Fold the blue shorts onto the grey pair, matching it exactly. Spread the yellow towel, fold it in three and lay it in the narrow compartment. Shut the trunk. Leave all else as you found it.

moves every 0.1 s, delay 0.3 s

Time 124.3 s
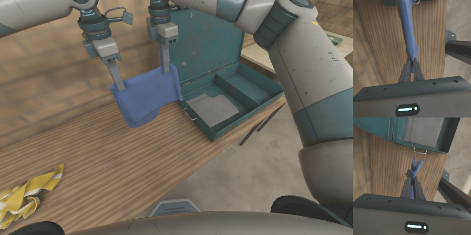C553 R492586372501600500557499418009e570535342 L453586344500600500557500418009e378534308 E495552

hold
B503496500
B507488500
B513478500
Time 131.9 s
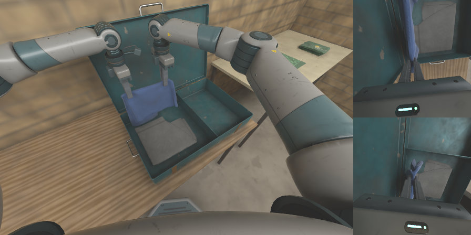C553 R488621392499600503554503416009e561554344 L447620367499600502554502416009e382554313 E495552

R511518484502500501500 L510519484502500501500e502509501
R511518484502500502500 L510519484503500502500e502509501
R510517484502500502500 L510518483e502508501
R510516483502500502500 L511517483502500501500
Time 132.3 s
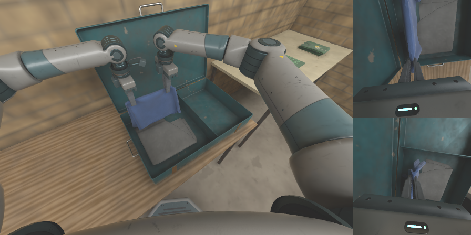C553 R492628386497600505554506416007e569558344 L451627362497600505554505416009e381557313 E495552

R511515484 L511516484502500501500
R511514484501500501500 L511515484
R510513484501500501500 L510514484501500501500
R509512484502500501500 L510512484501500501500
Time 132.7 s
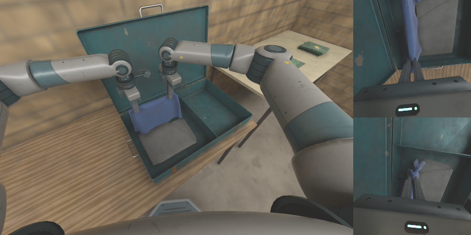C553 R495636381495600508553509416007e577564343 L454635356495600508554509416009e382562313 E495552

R509512485 L509512484
R509511486 L509512485501500501500
R509511486501500501500 L509512486501500501500
R508510487 L508511487
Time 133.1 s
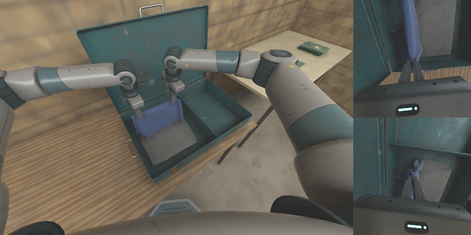C553 R498640376494599509553511416007e581566342 L457640352494599509554510416009e383564313 E495552

R508510488501500501500 L508510487501500501500
R507509488 L507509488
R507509489501500501500 L507508488501500501500
R506507490 L506507490
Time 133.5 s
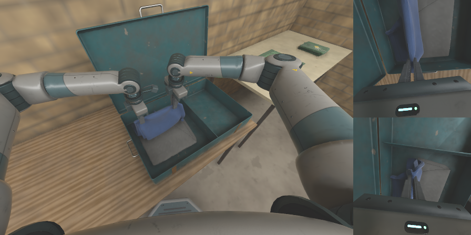C553 R501644372493599511553513416007e587569341 L460644347493599510554512416009e384568314 E495552

R506506491 L506507491501501500500
R504504494 L504505493501501500500
R502502496
hold
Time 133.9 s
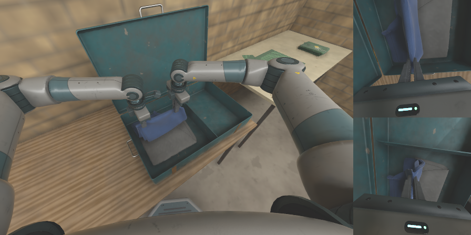C553 R503647369493599511553513416007e589571340 L462647344493599511553513417009e386570315 E495552

hold
R500499499501500500500
hold
hold
hold
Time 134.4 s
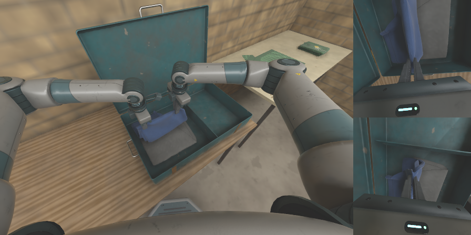C553 R503648368493599511553513416007e590571340 L463648343493599512553514416009e386571315 E495552

hold
hold
R500499500
L500499500
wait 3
R501500497 L501500497
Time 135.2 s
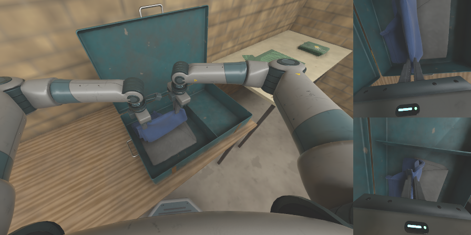C553 R503648368493599512553514416007e590571340 L463648343493599512553514416009e386571315 E495552

R503502495 L503502495501500501500
R505504492 L504504492
R506505491501500501500 L506505491
R507506489 L506506489
R508507488 L507507489501500501500
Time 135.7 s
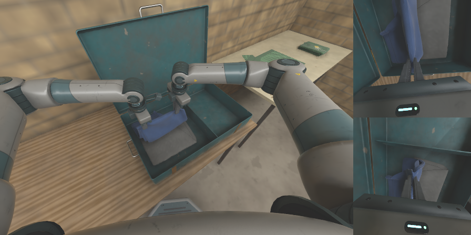C553 R504649368493599512553514416007e591572340 L463649342492599512553514416009e387572315 E495552

R509508487501500501500 L508509487
R510509486 L509510486501500501500e509506505
R510511485502500501500 L510511484501500501500
R511512484 L510511484502499501500
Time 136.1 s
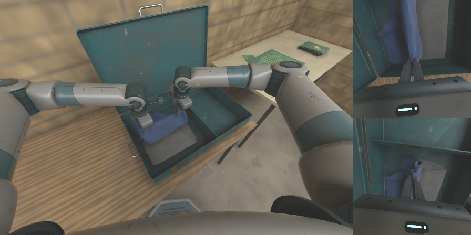C553 R506651364492599513553515417007e594574338 L465651339492599513553515416009e388574316 E495552

R511513482 L511512482
R511513482501500501500 L511514482502500501500
R511514481501500501500 L511514481
R512514481502500501500 L511515481501500501500
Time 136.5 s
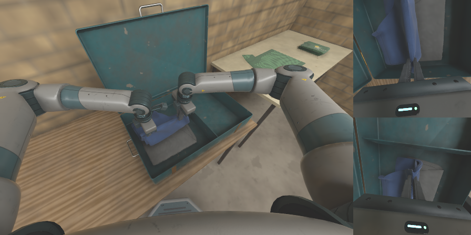C553 R509654360491599514553517417007e598575337 L468654335491599514553517417009e391575317 E495552

R512515481502500501500 L512515481501500501500
R511515481 L511515482
R511515481501500501500 L511515482502500501500
R511515482501500501500 L511515482
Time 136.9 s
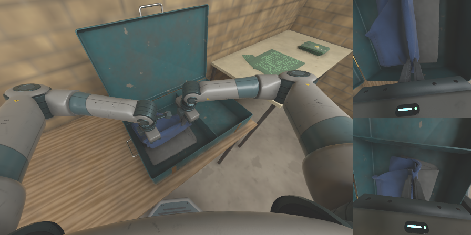C553 R512659354490598515553518417007e602579335 L472659329490598516553519417009e395580318 E495552

R511515482 L510515482
R510515483 L510515482
R509513484e508507494 L509513484
R509513485 L509513485
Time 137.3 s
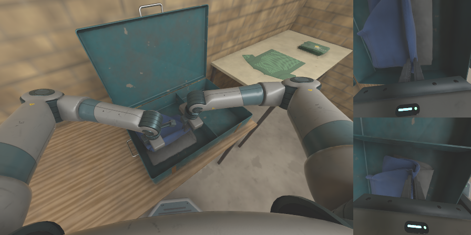C553 R517665348489598517553520417007e608584331 L476665323489598517553521418009e401587319 E495552

R508512486 L508512487
R508511487 L507511487
R507509488 L506510488
R506508489 L506508490
